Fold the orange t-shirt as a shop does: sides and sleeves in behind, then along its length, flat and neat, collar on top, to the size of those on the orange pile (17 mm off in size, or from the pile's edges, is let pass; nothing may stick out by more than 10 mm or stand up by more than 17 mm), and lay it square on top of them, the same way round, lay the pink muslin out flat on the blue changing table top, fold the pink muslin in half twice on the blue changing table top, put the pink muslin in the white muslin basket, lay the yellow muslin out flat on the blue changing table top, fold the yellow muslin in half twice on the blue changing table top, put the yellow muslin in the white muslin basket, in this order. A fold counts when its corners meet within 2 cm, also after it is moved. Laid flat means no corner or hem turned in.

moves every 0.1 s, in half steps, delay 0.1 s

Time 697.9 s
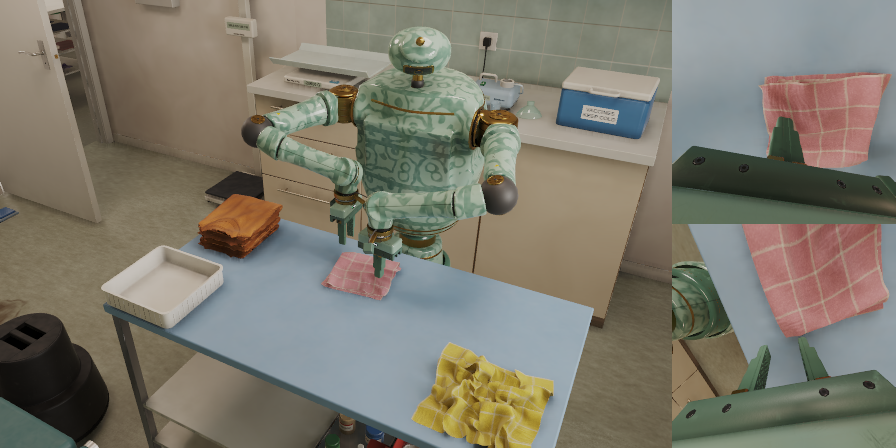C531 R503732613500600500452500412040e439659643 L524737574500600500422500563000e591664556

L466500472500528500500
L482500484500516502500
hold
L500500500
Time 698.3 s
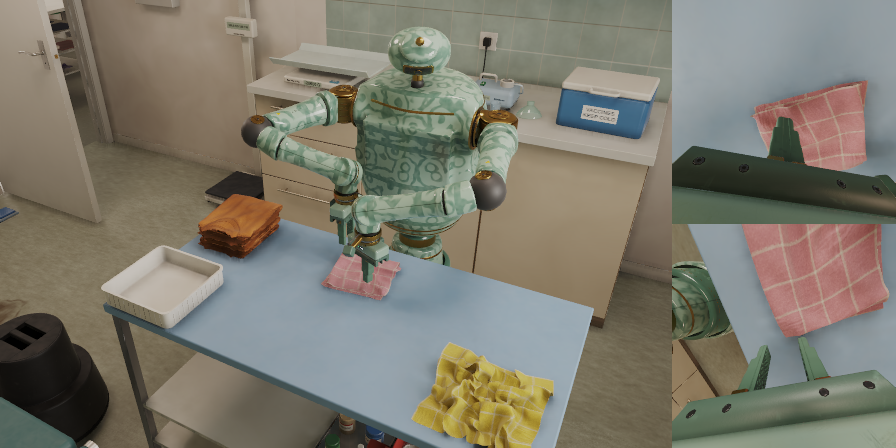C531 R503732613500600500452500412040e439659643 L517736568500600501436500577000e586662557

hold
hold
hold
L514506504498502500500
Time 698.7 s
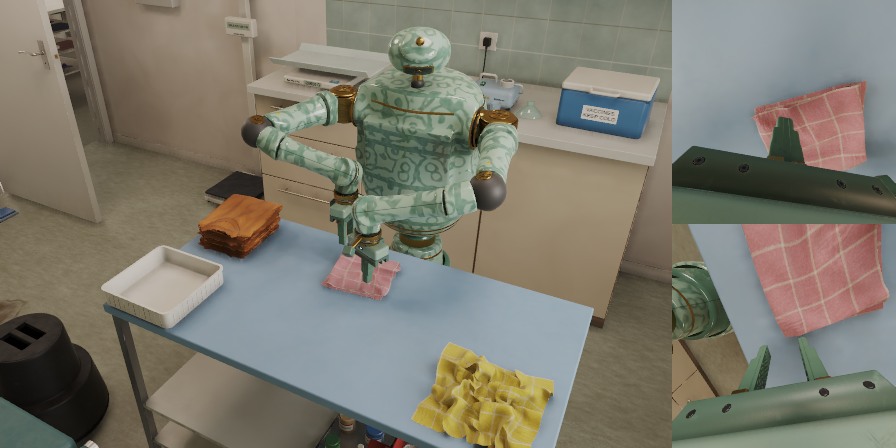C531 R503732613500600500452500412040e439659643 L516737568500600501436499577000e586663557

L526516506
L528524508
L522526508
L512524506
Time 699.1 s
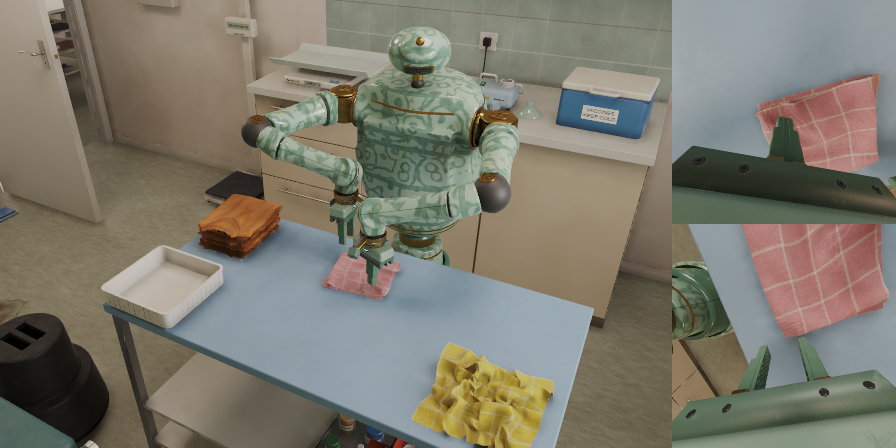C531 R503732613500600500452500412040e439659643 L521740569500600500437500578000e589664557

L504520502
L500512500
L500506500
hold
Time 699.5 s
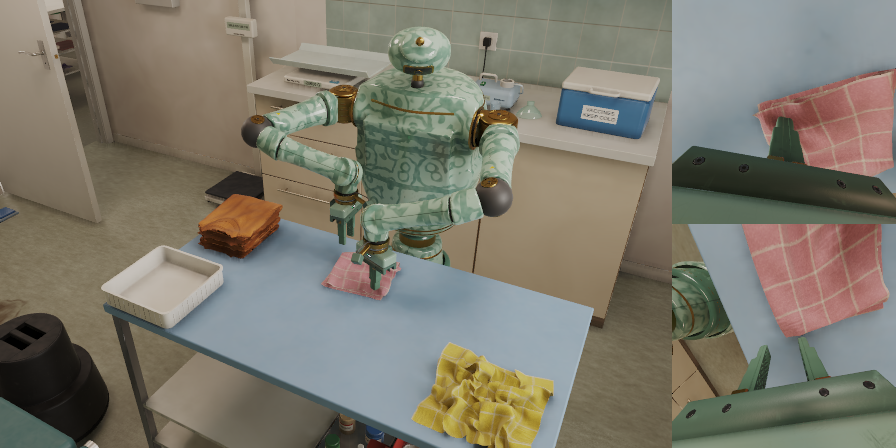C531 R503732613500600500452500412040e439659643 L522744569500600500437500578000e589666557

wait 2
L500500502
hold
L500502500
hold
L502502502
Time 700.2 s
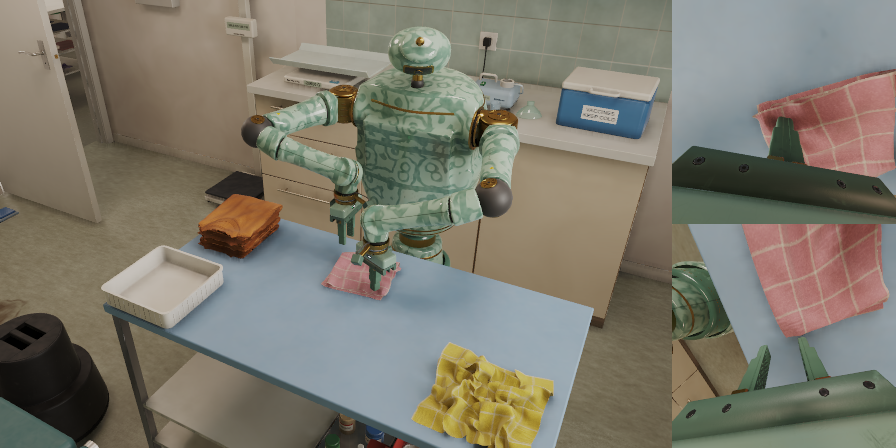C531 R503732613500600500452500412040e439659643 L522745569500600500437500578000e589667557

hold
L500502500
L500502500
hold
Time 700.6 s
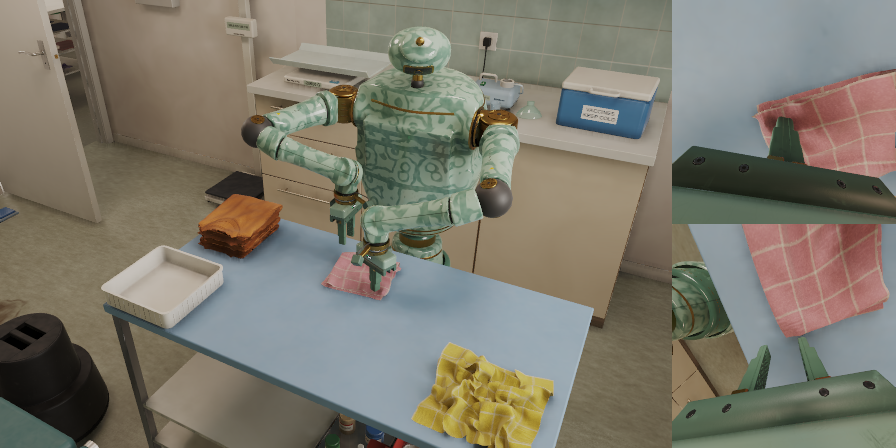C531 R503732613500600500452500412040e439659643 L522745569500600500437500578000e589667557

hold
L500502500
hold
hold
hold
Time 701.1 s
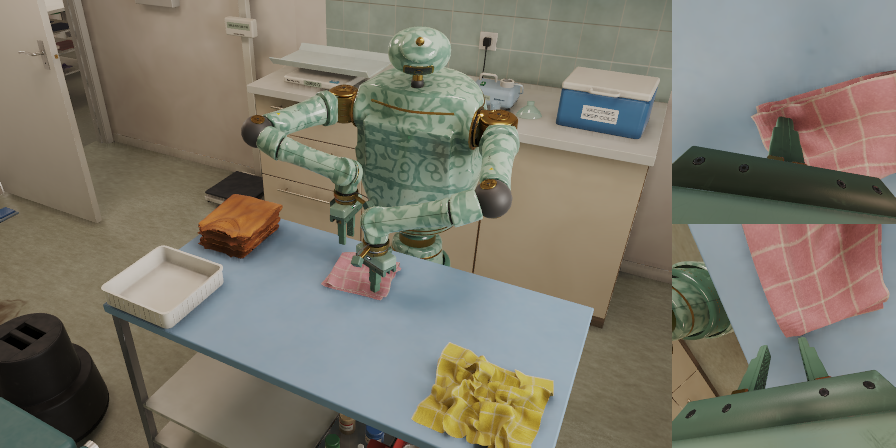C531 R503732613500600500452500412040e439659643 L522746569500600500437500578000e589668557

L500502502
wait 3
L500500498
L500500494
L498502492
L498502492
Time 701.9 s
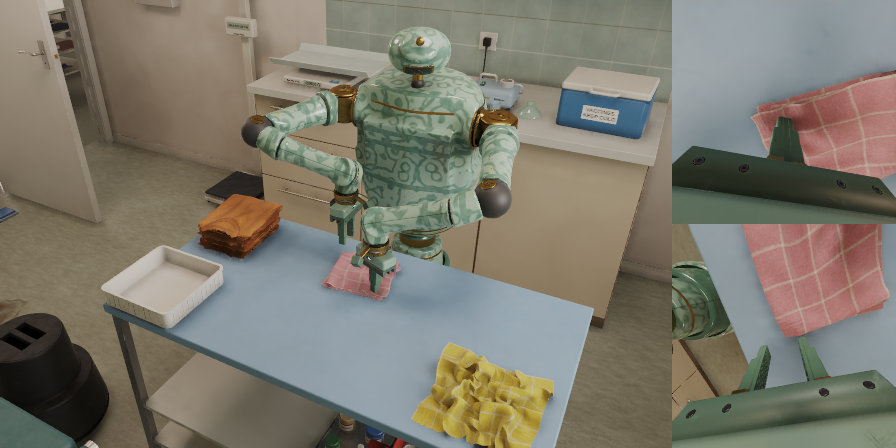C531 R503732613500600500452500412040e439659643 L522746569500600500437500578000e589668557

L498500492
L498500490
L496502492
L498502494
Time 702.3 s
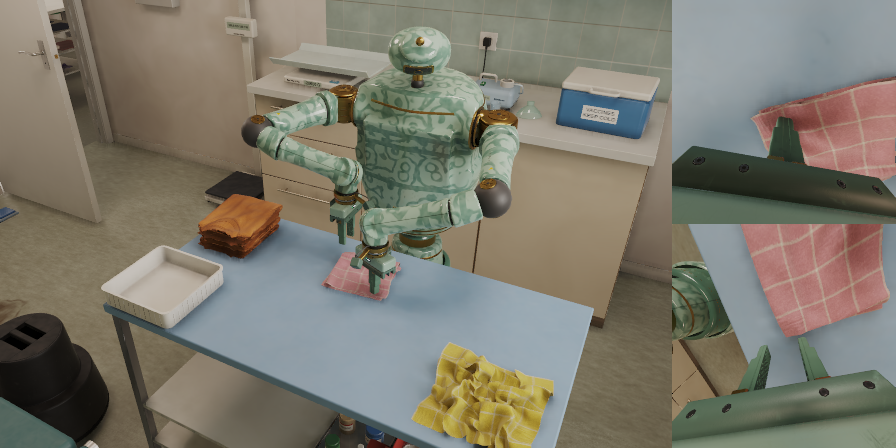C531 R503732613500600500452500412040e439659643 L521746567500600500437500578000e589667557

L498500494
hold
hold
L500502500
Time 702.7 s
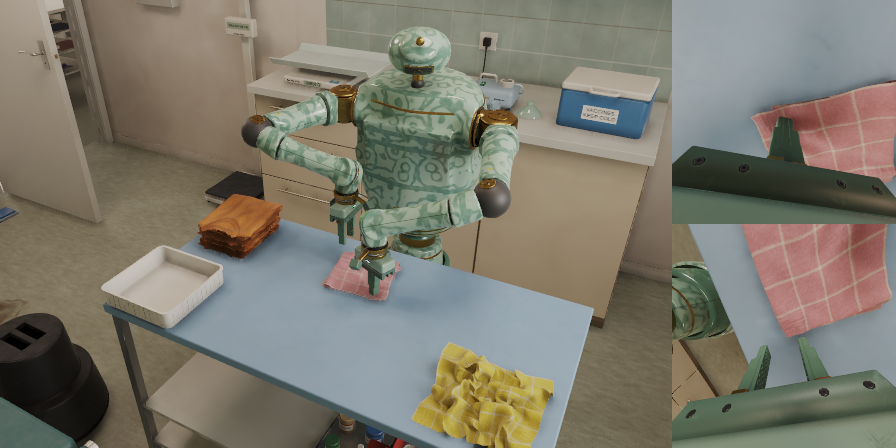C531 R503732613500600500452500412040e439659643 L521746566500600500437500578000e589667557

hold
hold
L500484500
L500470500500498500500
L504466496500490500500
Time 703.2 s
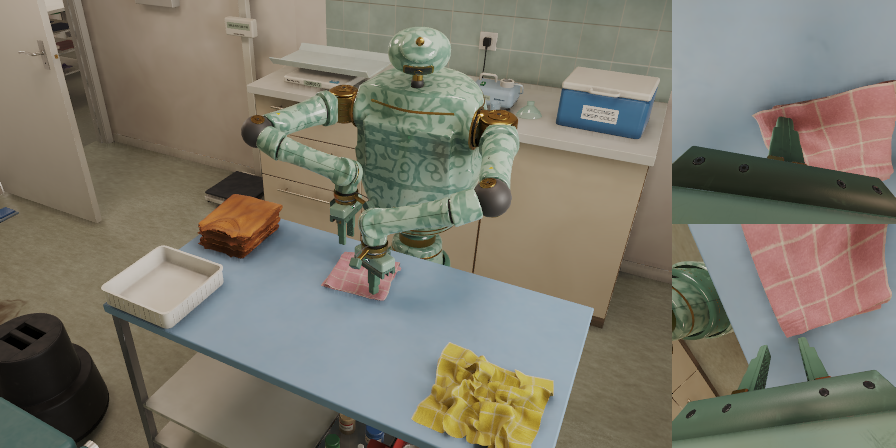C531 R503732613500600500452500412040e439659643 L521744565500600500437500578000e589667557

L510470490500484500500
L520474484500480500500
L526480478500478500500
L528488474500476500500
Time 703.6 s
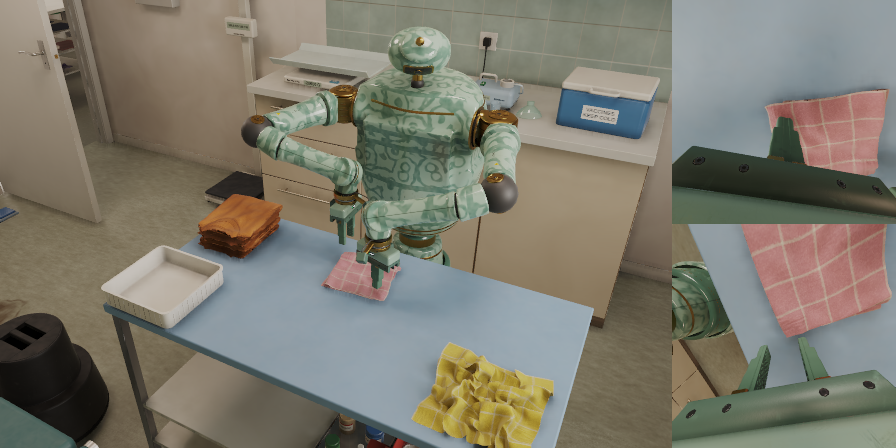C531 R503732613500600500452500412040e439659643 L524738563500600500428500569000e592663556

L528498474500476500500
L530504474500476500500
L530508476500476500500
L524514484500480500500
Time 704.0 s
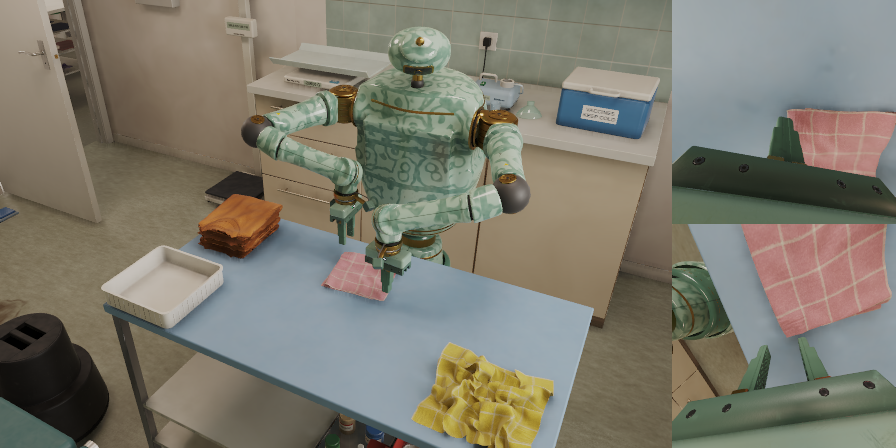C531 R503732613500600500452500412040e439659643 L530738557500600500417500555000e599663555

L516520490500486500500
L508516496
hold
hold
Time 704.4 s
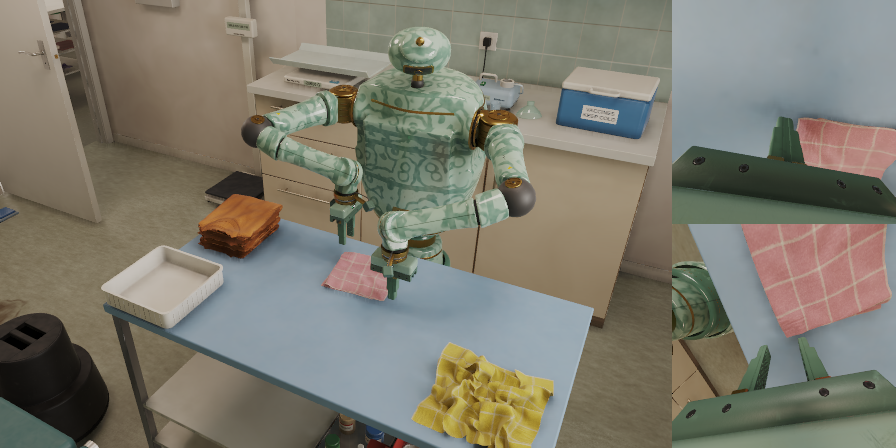C531 R503732613500600500452500412040e439659643 L533741555500600500412500548000e602665555

hold
L500508504
L498520506
L494524508498500498500
L492520508
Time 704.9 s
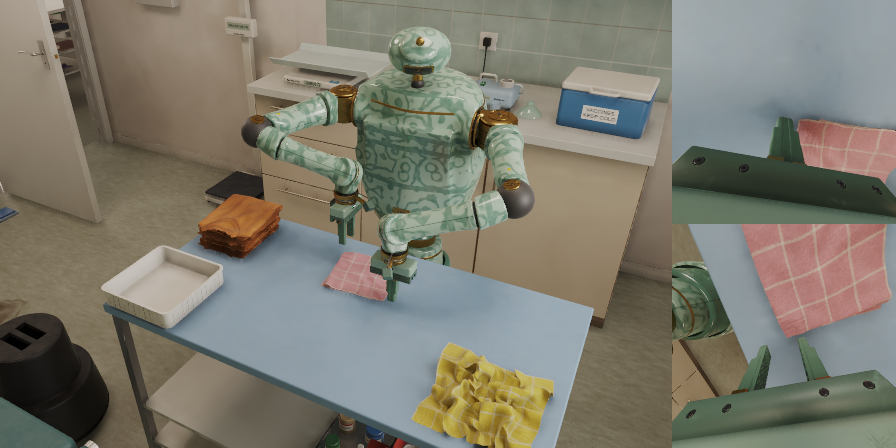C531 R503732613500600500452500412040e439659643 L532744556500600500412500548000e602667555

L490510508
L492504506
L492500506
L492498506
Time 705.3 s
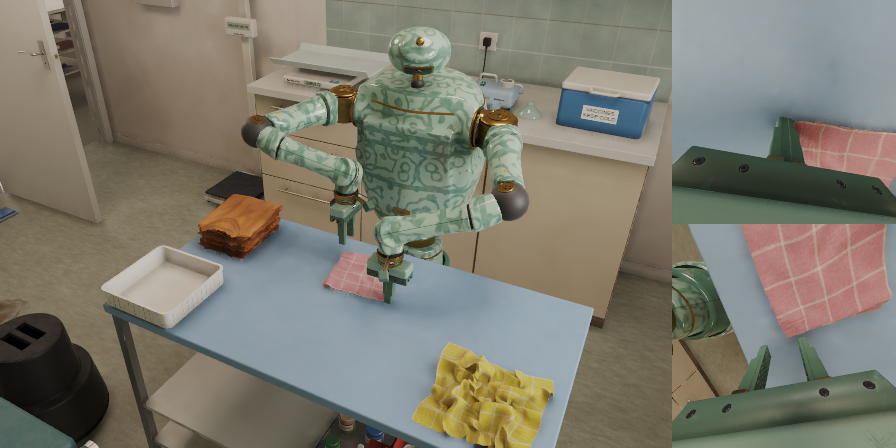C531 R503732613500600500452500412040e439659643 L531746557501600499412501548000e599668555

L492498506
L492498504
L492500504
L494500504
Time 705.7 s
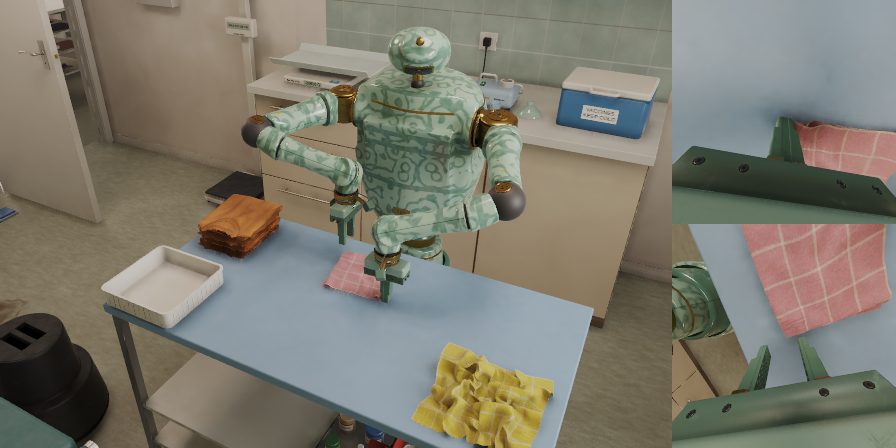C531 R503732613500600500452500412040e439659643 L529746558501600499412501548000e597669556

hold
L500498502
L500498502
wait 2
L500486500502498502500
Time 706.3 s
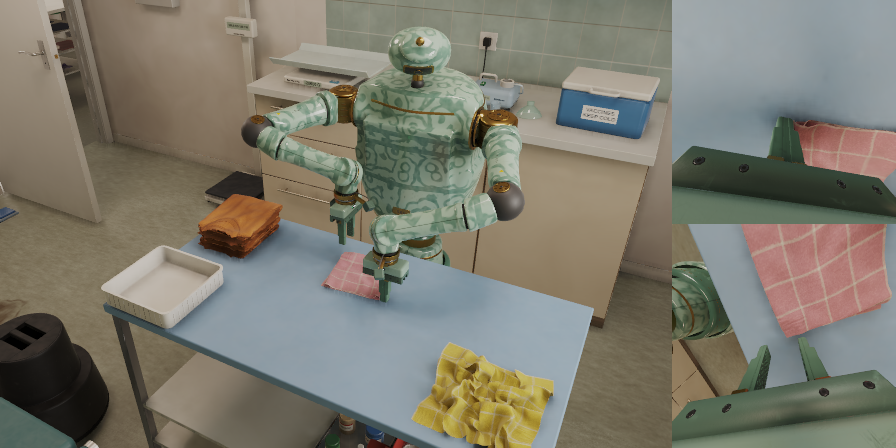C531 R503732613500600500452500412040e439659643 L528746559501600499412501548000e596669556

L498474502
L494468504
L492472508
L486482514
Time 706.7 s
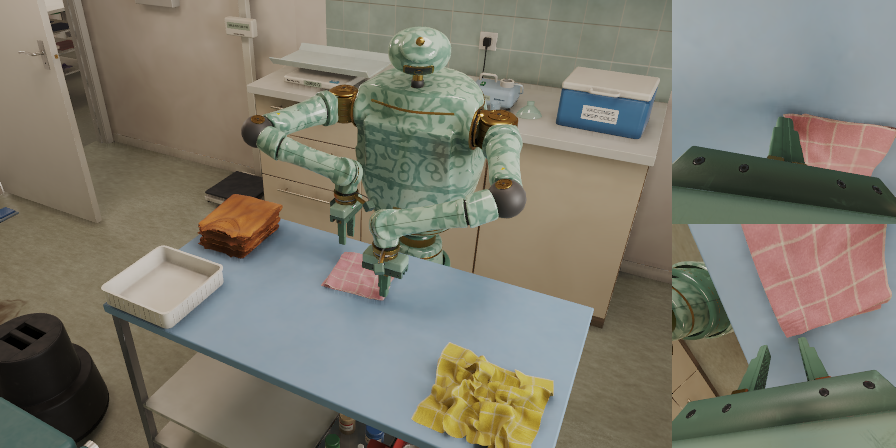C531 R503732613500600500452500412040e439659643 L527741559500600500412500547000e597667555

L480490518
L474494520
L472496520
L474500520
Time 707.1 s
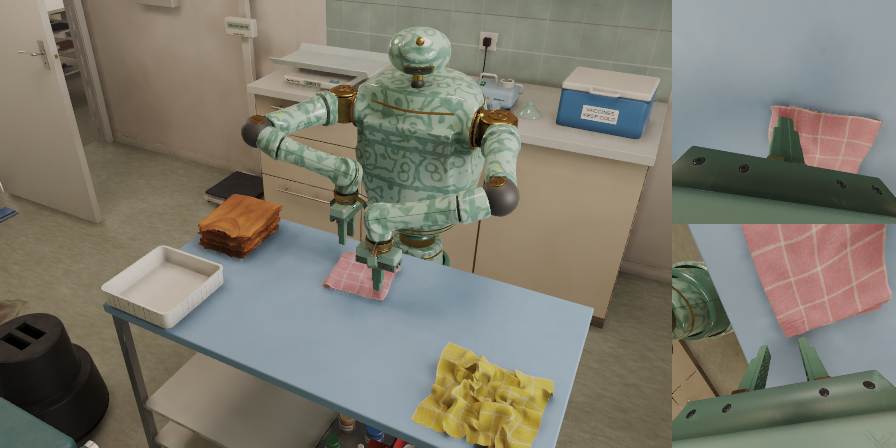C531 R503732613500600500452500412040e439659643 L522739563500600500412500547000e593666556

L476504520
L478510518
L480516516
L488512510
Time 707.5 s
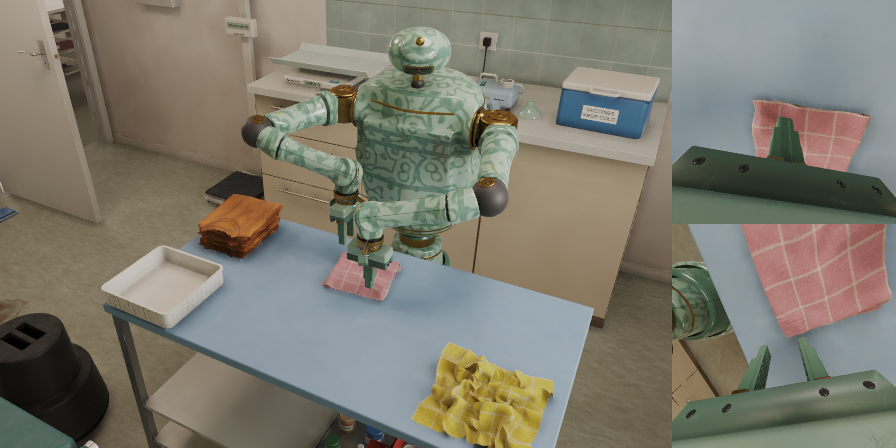C531 R503732613500600500452500412040e439659643 L517741567500600500412500547000e587667557

hold
hold
hold
L516496490
L528492480500502500500
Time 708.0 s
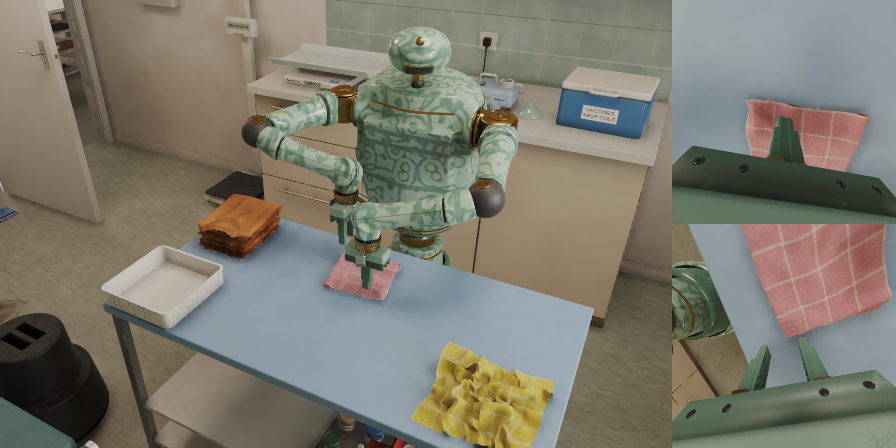C531 R503732613500600500452500412040e439659643 L516742567500600500412500547000e586668558

L534494474
L536496474
L536502474
L534506472
